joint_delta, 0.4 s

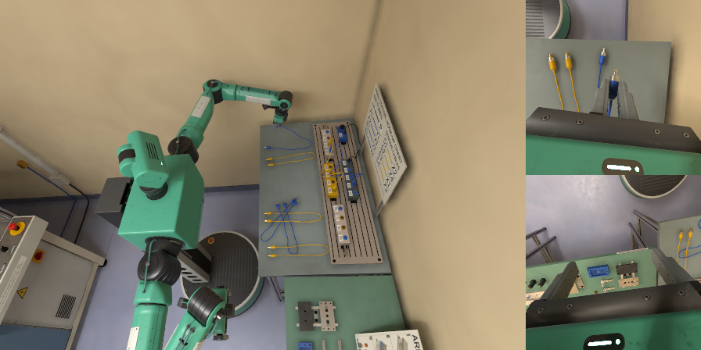R joints 98 90 -62 139 119 -113 54, 298 -385 373, 0 0 -100, 0 100 0, 110. L joints 90 79 -98 91 90 -103 3, 460 593 172, -35 7 -94, 17 99 1, 13. Torso joints 708. Base. Camera 527 -484 1298, -10 55 -83, 99 0 -12

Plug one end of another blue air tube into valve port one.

R499501499501498501499500 L570542579558518523539487 T501 B500500500
